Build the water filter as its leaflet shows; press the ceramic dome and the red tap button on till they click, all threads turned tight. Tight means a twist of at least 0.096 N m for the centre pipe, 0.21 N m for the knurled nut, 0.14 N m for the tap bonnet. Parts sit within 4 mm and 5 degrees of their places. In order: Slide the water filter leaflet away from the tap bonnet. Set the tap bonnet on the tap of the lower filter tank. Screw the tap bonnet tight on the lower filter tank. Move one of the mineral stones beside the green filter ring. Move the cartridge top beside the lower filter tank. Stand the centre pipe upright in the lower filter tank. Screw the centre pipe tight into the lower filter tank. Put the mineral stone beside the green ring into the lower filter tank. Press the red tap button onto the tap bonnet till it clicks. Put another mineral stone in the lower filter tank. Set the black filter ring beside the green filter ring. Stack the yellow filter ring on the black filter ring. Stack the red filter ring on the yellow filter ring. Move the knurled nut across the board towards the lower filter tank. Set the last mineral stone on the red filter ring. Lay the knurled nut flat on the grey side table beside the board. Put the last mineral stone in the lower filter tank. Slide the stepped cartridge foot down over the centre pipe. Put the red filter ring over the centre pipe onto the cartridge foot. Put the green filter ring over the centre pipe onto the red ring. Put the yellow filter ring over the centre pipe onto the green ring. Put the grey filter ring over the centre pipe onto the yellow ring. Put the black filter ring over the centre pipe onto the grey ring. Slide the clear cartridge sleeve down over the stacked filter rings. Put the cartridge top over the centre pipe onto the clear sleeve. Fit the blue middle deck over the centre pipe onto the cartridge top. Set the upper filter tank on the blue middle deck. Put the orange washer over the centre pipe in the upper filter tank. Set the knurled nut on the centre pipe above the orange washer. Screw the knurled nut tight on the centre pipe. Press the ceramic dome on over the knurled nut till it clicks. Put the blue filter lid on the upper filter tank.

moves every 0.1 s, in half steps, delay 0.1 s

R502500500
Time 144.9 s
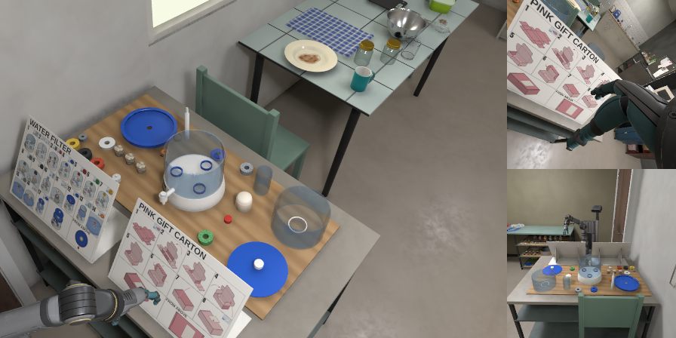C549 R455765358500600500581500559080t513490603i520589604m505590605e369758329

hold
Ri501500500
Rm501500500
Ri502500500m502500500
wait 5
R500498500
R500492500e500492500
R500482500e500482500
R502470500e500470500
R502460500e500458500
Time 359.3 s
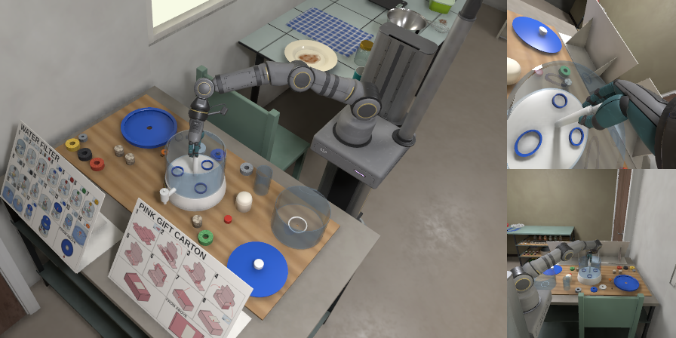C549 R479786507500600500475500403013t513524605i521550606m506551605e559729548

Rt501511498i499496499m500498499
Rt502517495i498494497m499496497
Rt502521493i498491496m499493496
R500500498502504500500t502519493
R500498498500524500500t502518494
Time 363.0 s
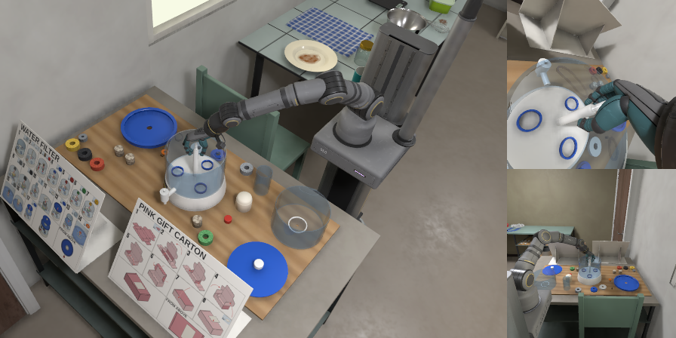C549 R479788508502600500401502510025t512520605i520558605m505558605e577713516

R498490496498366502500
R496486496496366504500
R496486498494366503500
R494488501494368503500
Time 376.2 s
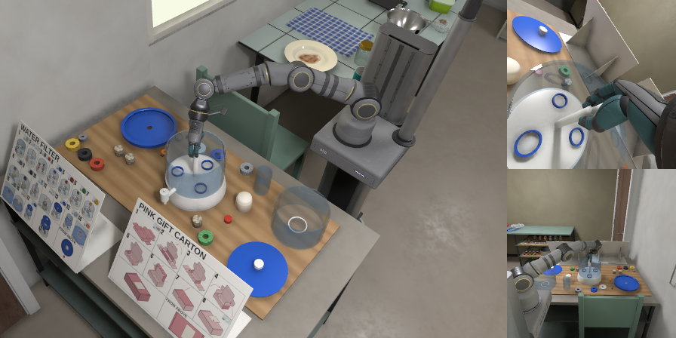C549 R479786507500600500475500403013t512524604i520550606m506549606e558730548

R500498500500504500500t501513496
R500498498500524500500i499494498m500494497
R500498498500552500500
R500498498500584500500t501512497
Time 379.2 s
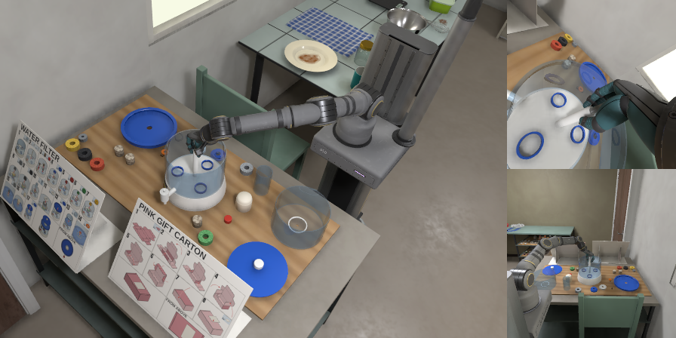C549 R478787507500600500434500576015t511524604i520551605m506551605e573730508

R502500500500394500500t501495500i500506500
R502502502500378500500t501498500
R502502500500370500500
R502500498498366500500
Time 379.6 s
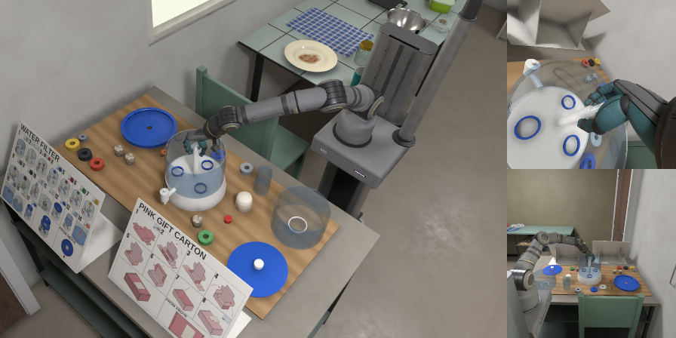C549 R479787508502600500404502527026t512520604i520558605m506558605e578718511

R500494496498366502500
R498490496498366504500
R496484496496366504500
R496486498494366503500
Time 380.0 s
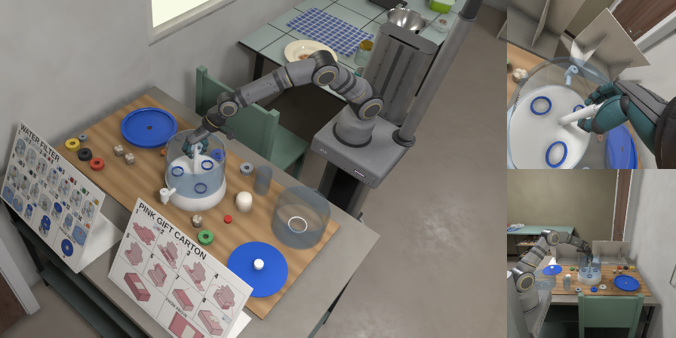C549 R479788507502600502409503458025t512520604i520558605m506558605e572709533

R496488500494368501500
R496492504494384501500
R497496506496404500500
R499498506496438500500
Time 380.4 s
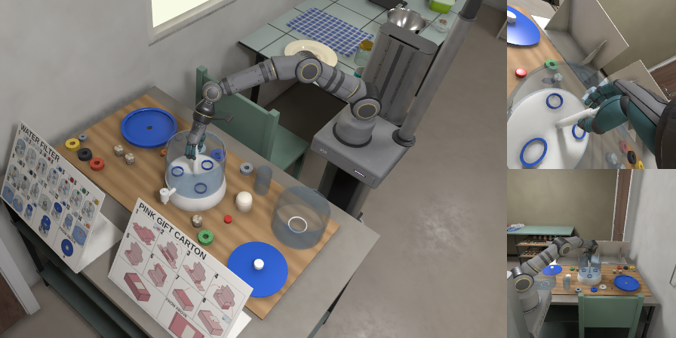C549 R479787506500600502450501413025t512520604i520558605m506558605e563720548

hold
R502500502
hold
hold
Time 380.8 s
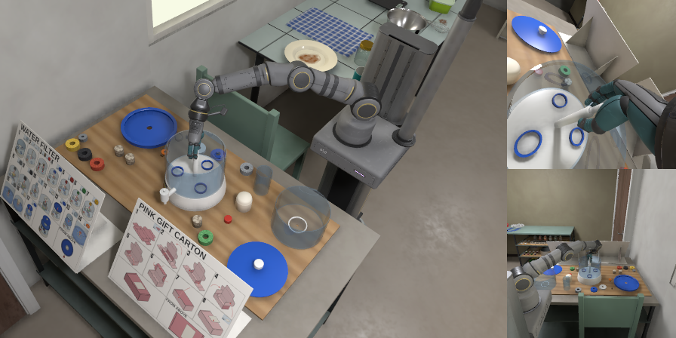C549 R479786507500600500475500403025t512520604i520558605m506558605e558730548

hold
Rt500505500i500496500m500495500
hold
Ri500496500m500495500
Rt500504500i500495500m500494500
Rt500499500m500495500
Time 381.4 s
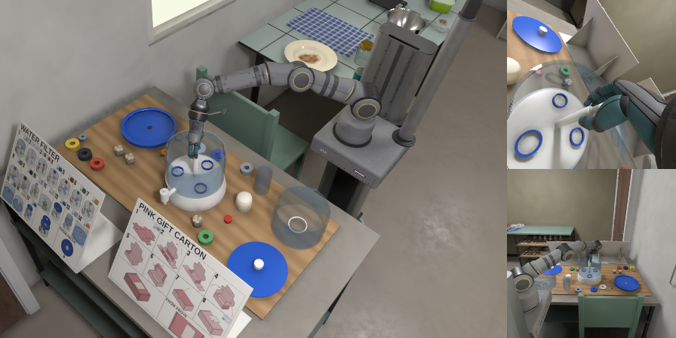C549 R479787507500600500475500403017t512524604i520554605m506554605e558730548

Ri500495500m500494500
Ri500495500m500499499
Ri500495500
Rt501504499i499499499m499496498
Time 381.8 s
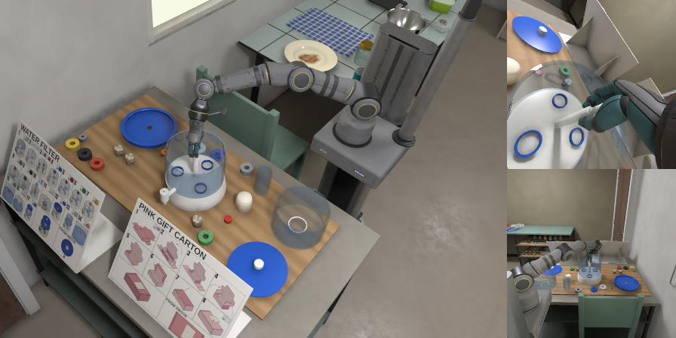C549 R479787507500600500475500403014t512523604i520549606m506550606e558730548

Rt501512497i498495498m499492498
Rt502516496i498493497m499491497
hold
R500500500500514500500t501514496m500492496
R500500500502542500500
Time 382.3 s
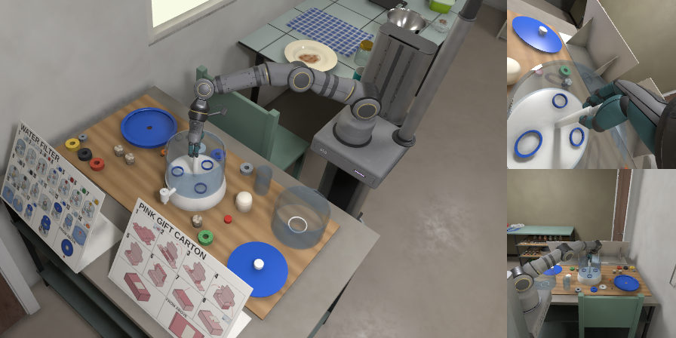C549 R479787507500600500475500403010t513525604i520548605m505548606e558730548

R500500500502576500500
R500500500502608500500m499491496
R502502500500628500500
R502504502500640500500t501515495
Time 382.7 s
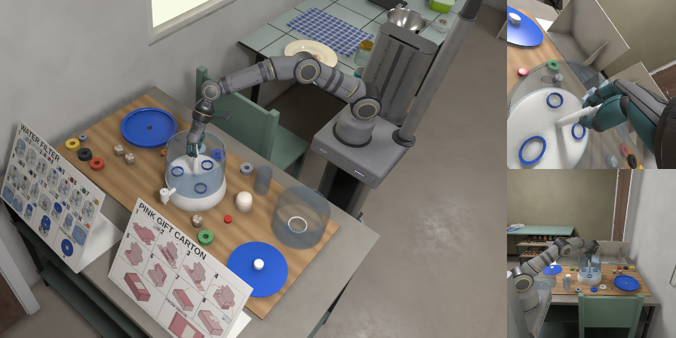C549 R478787507500600501446501416011t512525604i520548605m506548605e563719548

R500504504500646500500t502517494i498492497m499490495
R500504504500648500500t503519493m499488494
R500502504500648502500t503519493i498491496m499487494
R500500504502648504500i498490496
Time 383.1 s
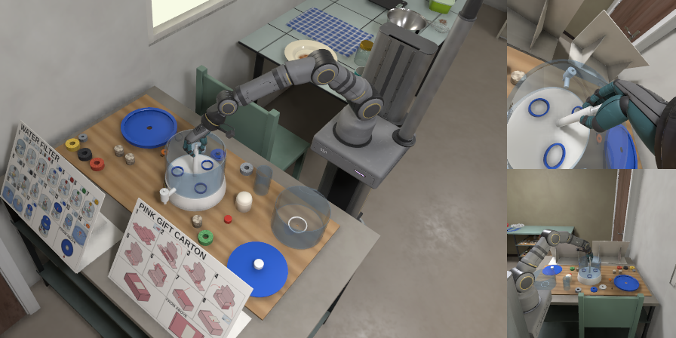C549 R478787507502600500403502476010t512526604i520548605m506549605e573709531

R500498502504636504500
R500498500504618504500
R502498500504588504500
hold
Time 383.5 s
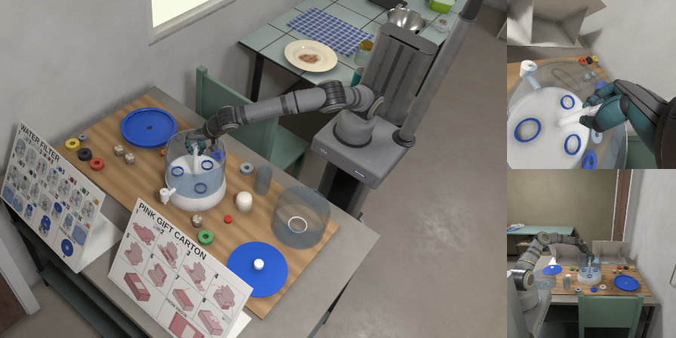C549 R478787508502600499409502541010t512525604i520548605m507549606e577720510

hold
Rt506520493i498493497m497487493
hold
hold
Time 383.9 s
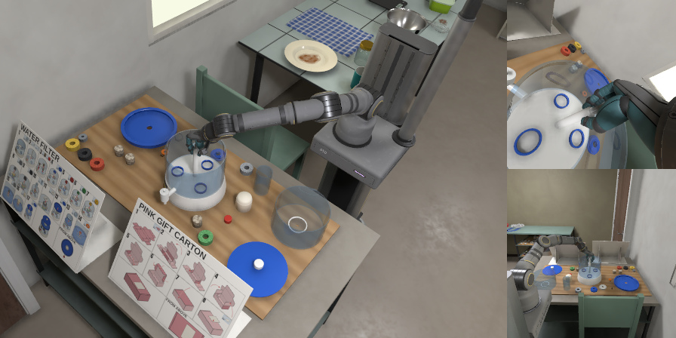C549 R478787508500600500425500566010t509525604i520547605m507549606e576726508

R502498502500526498500t508520493i498492497
R500498502500546498500
R502500502500546498500
R502500500
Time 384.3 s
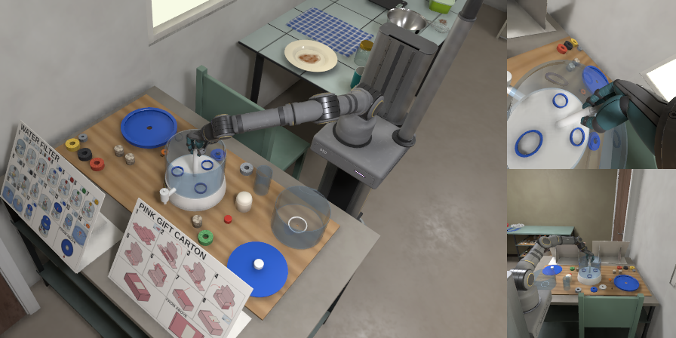C549 R478787508500600499431500573009t509526604i520548605m504548605e574728508

R502500500502514500500
hold
hold
hold
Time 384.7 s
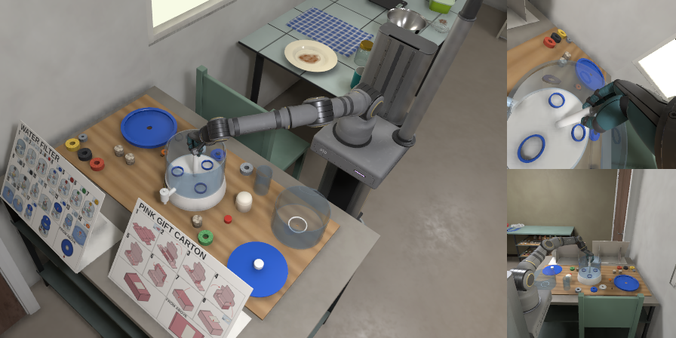C549 R478787508500600500441500581009t509526604i520547605m504548605e571733510

Rt507515496i499494498m500491496
Rt502505499i500498499m500497499
Rt500499500i500501500m500501500
Rt500499500i499501500m500501500
Rt500498500i499502500m500502500
Rt501498500i500502500m500502500
Rt501495500i500507500m500508500
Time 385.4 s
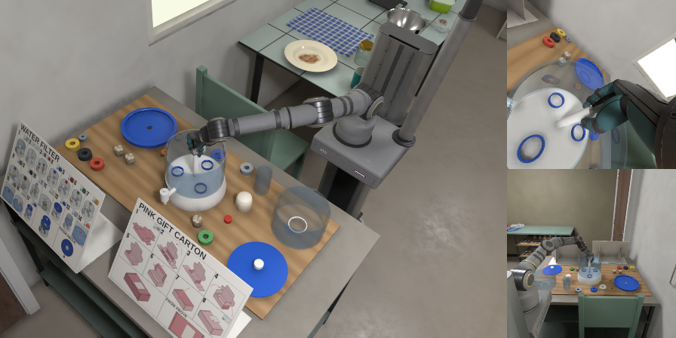C549 R478787508500600500442500581014t508523604i520550605m504550605e571733510

Rt503495500i500509500m501508500
Rt503498500i500506500
hold
R500498500500496500500t502501501m501501500
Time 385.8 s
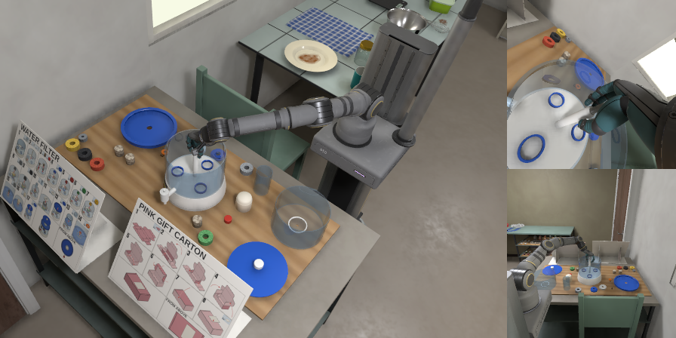C549 R478787508500600500442500581026t511519604i520558605m505558605e571733510

R500498500500474500500
R500500500500446500500
R500500500500412500500t500501500
R500502500500388500500
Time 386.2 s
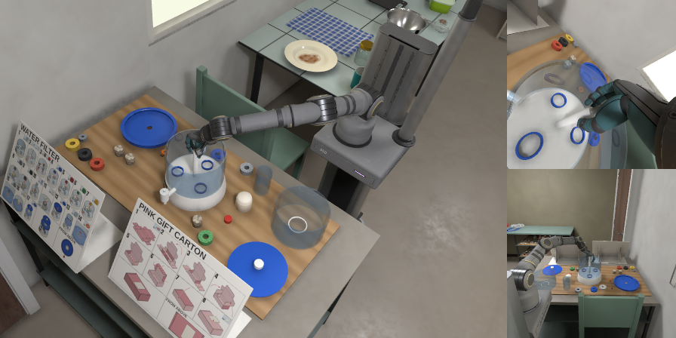C549 R478787508500600500430500571025t513520605i520558605m505558605e573730508

R502502500498374500500
R502502500498368500500
R502500498498364500500
R502496496500364502500
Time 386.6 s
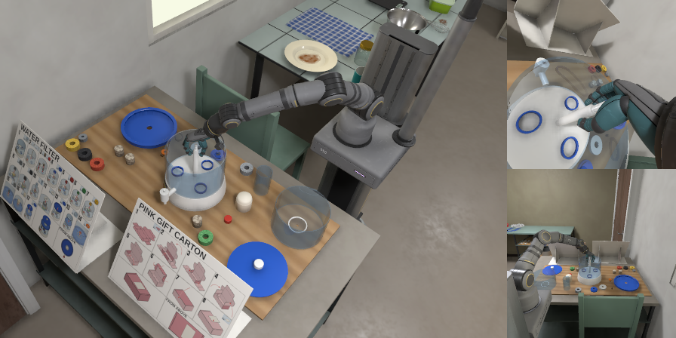C549 R479788508502600500401502513025t513520605i520558605m505558605e577714516

R498490496498362504500
R496486496496362504500
R494484499495362505500
R494486501494366503500
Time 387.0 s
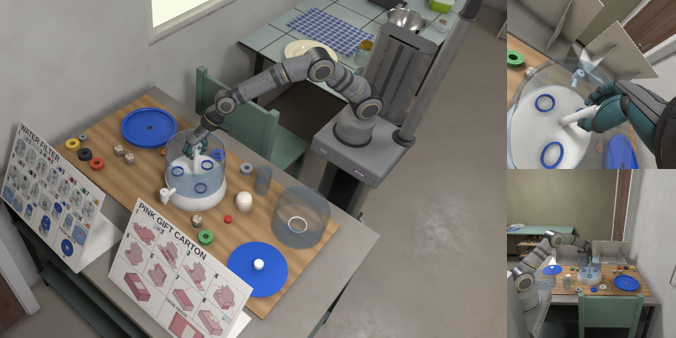C549 R479788507502600502418503443025t513521605i520558605m505558605e570710539

R496490504494382501500
R499494506496404500500
R501498506496436500500
R501500506498466500500
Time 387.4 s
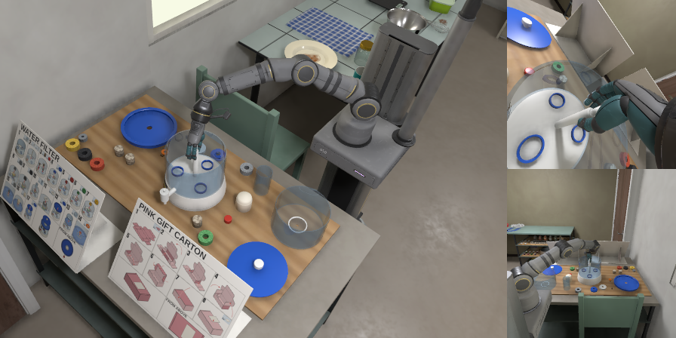C549 R479787506500600501461501408025t513521605i520558605m505558605e561724549

hold
hold
hold
hold
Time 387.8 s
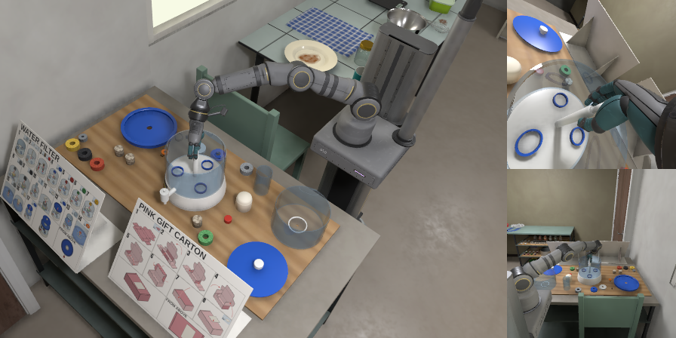C549 R479787507500600500475500403025t513521605i520558605m505558605e558730549

Rt500503500i500498500m500497500
Rt500506500i500495500m500495500
Rm500495500
Rt500505500i500495500m500495500
Rt500500499i500495500m500495500
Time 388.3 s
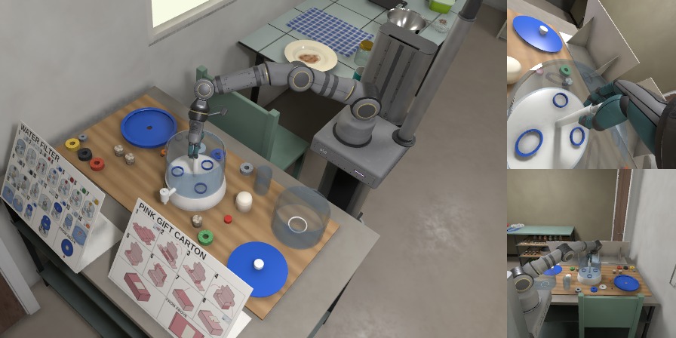C549 R479787507500600500475500403017t513525605i520554605m505554605e558730549

Ri500495500m500495500
Rt500502500i500499500m500499500
Rt501511498i499497499m500497498
Rt502520494i498494497m500494496
Rt503523491i498491496m499490495
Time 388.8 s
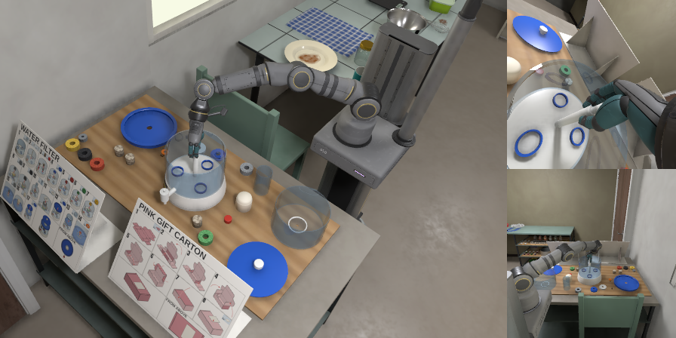C549 R479787507500600500475500403012t513526605i520551605m505550605e558730549

R500498498500504500500i498490496
R500498498500524500500
R500498496500548500500m500490495
R500498498500578500500e542406495
R500500498500600500500
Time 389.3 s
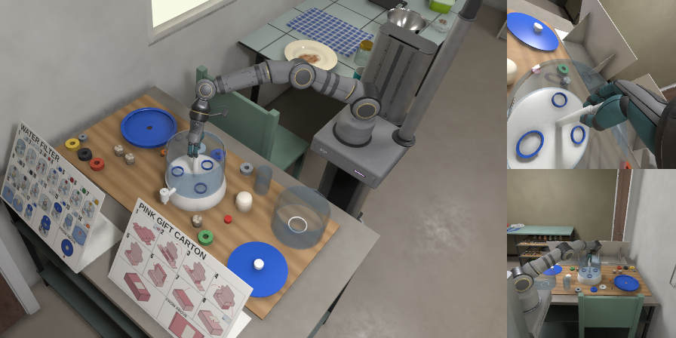C549 R479787507500600500470500405010t512527604i520550605m505550605e560726550

R500500500502616500500
R500500500502620500500
R498500502500610502500t510522492i499494498m499489495
R496498504498590502500
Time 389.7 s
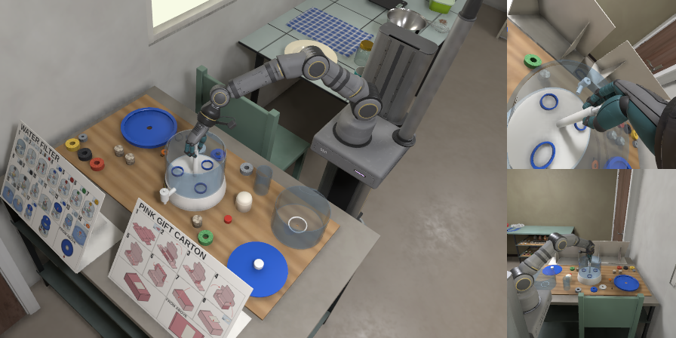C549 R479787507501600501422502437009t505528603i519547604m506551605e568712543

R496496504498560502500t514521492
hold
Rt516520492i498494497m498487494
hold
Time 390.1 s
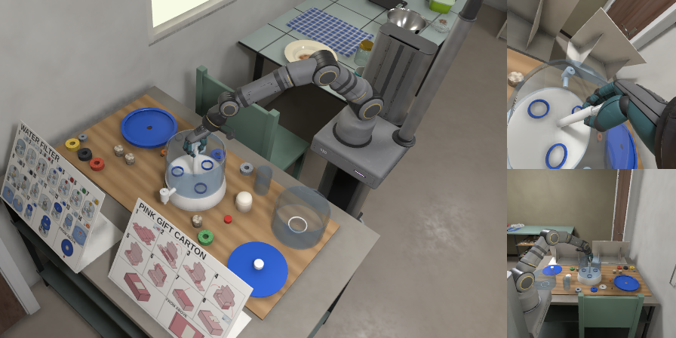C549 R479787507501600500404501471007t505529603i520547604m506551605e573709533

Rt517521492i498493497
hold
Rt513516495i498494498m500491496
R500498500500504500500t504505499i499498499m500497499
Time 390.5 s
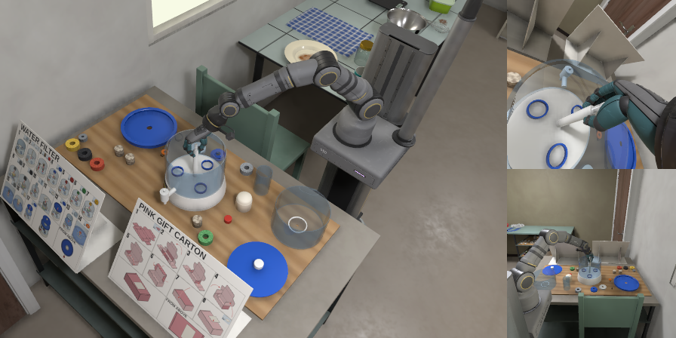C549 R479787507501600500404501473007t506529603i521548604m505550605e573709532

R502498496500504500500t498500500i499499500m500503501
Rt498499500i500500499m500504501
R502496498t499499499i500501499m500504500
R500480498500500500500t500498499i500501499m500504500
